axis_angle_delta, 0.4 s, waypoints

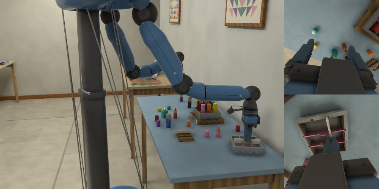R 496 -479 66, 0 0 -100, -58 -81 0, 2. L 514 139 161, 0 0 -100, 0 -100 0, 94. Base. Camera -488 -1294 625, 44 86 -27, 89 -46 -1

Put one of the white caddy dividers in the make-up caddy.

right position: 0.0 0.0 -2.0; rotation: -0.51 -0.85 0.13 0.1; gripper: 0.0
left position: 0.0 0.0 0.0
base: 0.0 0.0 0.0
